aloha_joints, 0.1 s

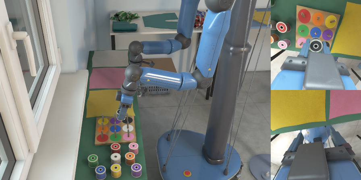R joints -28 -1 104 0 -103 28, 386 -52 816, 0 0 -100, 0 -100 0, 94. L joints 6 -2 110 1 -93 -7, 476 255 850, 27 1 -96, -1 -100 -1, 41. Torso joints 703. Base. Camera 480 1312 1682, -5 -83 -55, -100 7 0
[0.112, -0.032, 1.917, 0.022, -1.616, -0.118, 0.44, -0.490, -0.021, 1.821, 0.000, -1.800, 0.490, 1.00, 0.703, 0.000, 0.000, 0.000]

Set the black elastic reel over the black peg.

[0.021, -0.093, 1.969, 0.002, -1.609, -0.031, 0.41, -0.490, -0.021, 1.820, 0.000, -1.800, 0.490, 1.00, 0.703, 0.000, 0.000, 0.000]
